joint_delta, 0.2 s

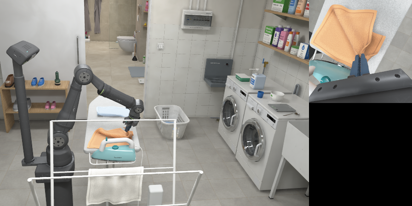R joints -9 27 93 21 74 -129, 451 145 980, -26 30 -92, 77 64 -1, 4. Camera 296 -1569 1928, 17 90 -39, 98 -16 7

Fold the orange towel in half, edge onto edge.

R522525521500468454498
